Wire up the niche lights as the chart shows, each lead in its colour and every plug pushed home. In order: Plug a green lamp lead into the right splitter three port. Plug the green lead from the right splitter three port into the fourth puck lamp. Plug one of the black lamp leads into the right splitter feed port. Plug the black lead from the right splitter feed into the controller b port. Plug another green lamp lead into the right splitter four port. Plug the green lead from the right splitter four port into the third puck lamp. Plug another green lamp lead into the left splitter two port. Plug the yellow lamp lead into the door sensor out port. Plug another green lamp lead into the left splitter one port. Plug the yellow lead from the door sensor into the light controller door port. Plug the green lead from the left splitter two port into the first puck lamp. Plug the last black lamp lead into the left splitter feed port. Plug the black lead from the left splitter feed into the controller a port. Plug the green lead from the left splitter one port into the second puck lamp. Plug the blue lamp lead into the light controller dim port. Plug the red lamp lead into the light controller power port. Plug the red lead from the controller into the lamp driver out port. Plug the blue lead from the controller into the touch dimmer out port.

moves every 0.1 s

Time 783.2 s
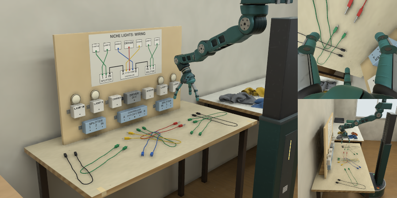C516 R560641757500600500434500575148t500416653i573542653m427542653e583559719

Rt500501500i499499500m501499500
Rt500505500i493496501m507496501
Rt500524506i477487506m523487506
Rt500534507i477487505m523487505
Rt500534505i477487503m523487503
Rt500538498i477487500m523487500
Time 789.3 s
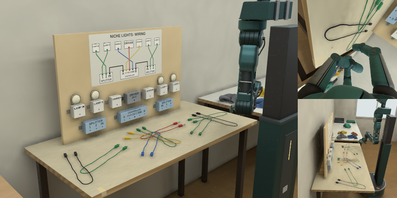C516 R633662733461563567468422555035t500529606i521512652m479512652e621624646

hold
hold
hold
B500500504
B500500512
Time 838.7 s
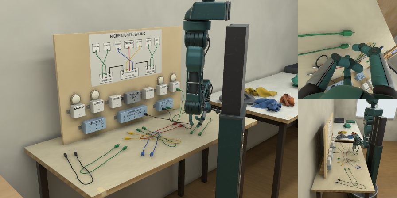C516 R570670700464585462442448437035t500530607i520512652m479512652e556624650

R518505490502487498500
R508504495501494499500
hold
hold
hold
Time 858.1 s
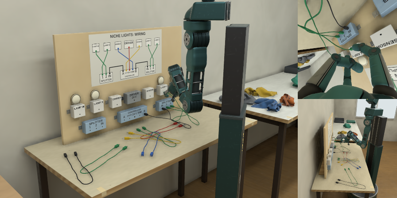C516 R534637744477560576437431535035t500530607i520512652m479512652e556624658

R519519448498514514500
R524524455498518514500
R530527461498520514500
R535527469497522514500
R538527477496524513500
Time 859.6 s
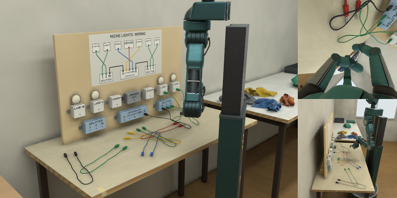C516 R567660720505565576504424565035t500530607i520512652m479512652e551619624

B477500499
B461500494
B450501489
B445502489
B447502491
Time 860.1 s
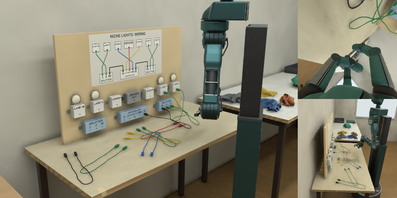C516 R586659713504565576504424565035t500530607i520512652m479512652e571619617

B455502494
B468502495
B484502496
B496502502
B501502513
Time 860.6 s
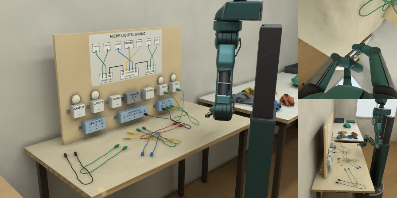C516 R601659708505565576505424565035t500530607i520512652m479512652e585619612

B501502525
B501502536
B500502545
R501499499 B500502553
B500502561
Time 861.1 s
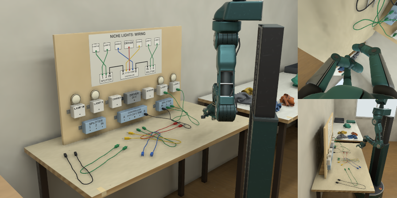C516 R589659706493565576495424564035t500530607i520512652m479512652e588619609

B500502567
B500502572
B500502576
R500500499 B500502579
B499502580
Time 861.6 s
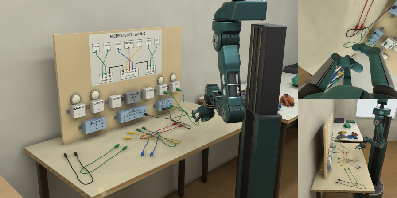C516 R569659697472565571477424560035t500530607i520512652m479512652e595619604

B499502580
B500502579
B500502576
B499502571
B499502566
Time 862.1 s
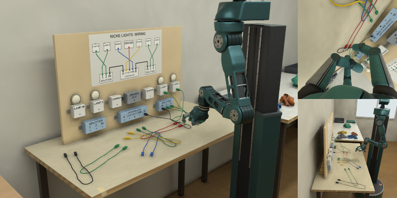C516 R553659683453565560461424551035t500530607i520512652m479512652e605619601

B499502560
B499502551
B499502542
R500500501 B499502533
B499502522
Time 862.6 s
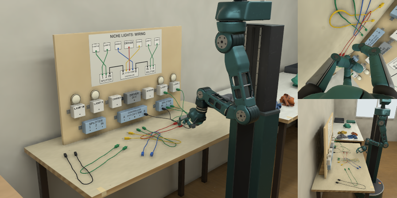C516 R546659674444565552453424544035t500530607i520512652m479512652e611619601

B499502512
B501502500
B508502487
B519502471
B530501452
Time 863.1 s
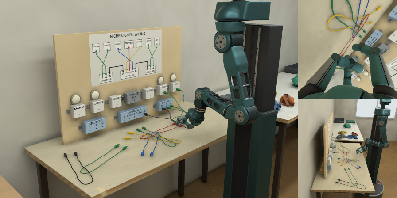C516 R543659672444565552454424545035t500530607i520512652m479512652e608619599

R497501499 B539499433
B546498421
B551496416
B555495413
B557495412
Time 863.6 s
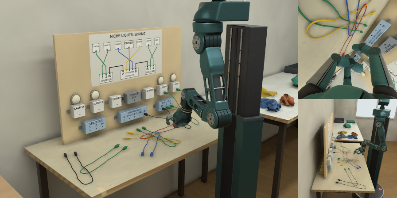C516 R530659676460565565466424555035t500530607i520512652m479512652e576619589

R500500501 B556494415
B553494420
R500500501500501500500 B548495429
B541495442
B533496454
